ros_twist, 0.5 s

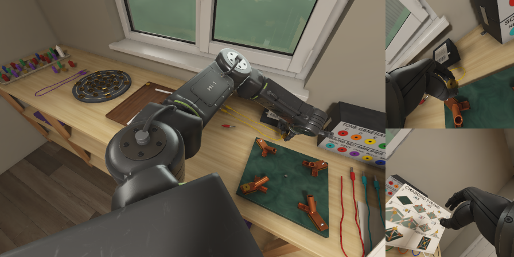R 512 -290 371, 58 27 -76, 70 32 64, 28, tips 13 19 105, 20 59 105, 5 60 105, -8 34 55, -18 33 50. L 599 337 102, 0 0 -100, -58 -82 0, 18, tips 13 -23 104, 20 -54 105, 6 -54 105, -8 -36 47, -18 -35 43. Base. Head 68 48. Camera 84 71 636, 25 62 -74, 93 -37 0

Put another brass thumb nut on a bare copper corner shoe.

right_twist: {linear: {x: 0.000, y: -0.001, z: 0.000}, angular: {x: 0.00, y: 0.00, z: 0.00}}
right_gripper: {position: 0.028}
right_thumb: {thumb_x: 0.000, thumb_y: 0.000, thumb_z: 0.000}
right_index: {index_x: 0.000, index_y: 0.000, index_z: 0.000}
right_middle: {middle_x: 0.000, middle_y: 0.000, middle_z: 0.000}
right_ring: {ring_x: 0.000, ring_y: 0.000, ring_z: 0.000}
right_little: {little_x: 0.000, little_y: 0.000, little_z: 0.000}
left_twist: {linear: {x: 0.000, y: -0.001, z: 0.000}, angular: {x: 0.00, y: 0.00, z: 0.00}}
left_gripper: {position: 0.004}
left_thumb: {thumb_x: 0.000, thumb_y: 0.000, thumb_z: 0.000}
left_index: {index_x: 0.000, index_y: 0.000, index_z: 0.000}
left_middle: {middle_x: 0.000, middle_y: 0.000, middle_z: 0.000}
left_ring: {ring_x: 0.000, ring_y: 0.000, ring_z: 0.000}
left_little: {little_x: 0.000, little_y: 0.000, little_z: 0.000}
cmd_vel: {linear: {x: 0.145, y: -0.171}, angular: {z: 0.005}}
head: {pan: 0.00, tilt: 0.00}
